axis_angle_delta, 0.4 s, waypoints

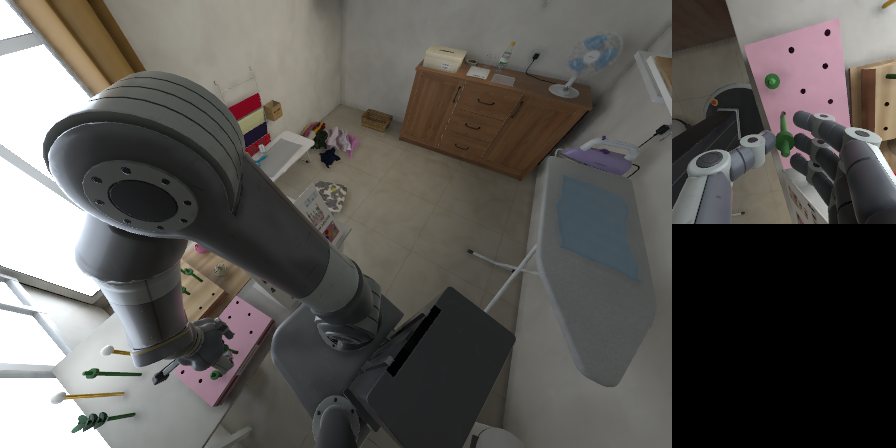R 271 288 963, 3 0 -100, 100 -2 3, 20, tips 0 -22 175, 30 19 177, 0 21 178, -30 20 177. Base. Camera -9 107 1695, 41 -40 -82, -70 -71 0

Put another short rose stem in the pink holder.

position: 0.0 0.1 -1.3; rotation: 0.12 -0.99 -0.07 0.5; gripper: 0.5; thumb: 0.0 0.2 -0.1; index: 0.0 0.0 0.0; middle: 0.0 -0.4 -0.1; ring: 0.0 0.0 0.0
base: 0.0 0.0 0.0
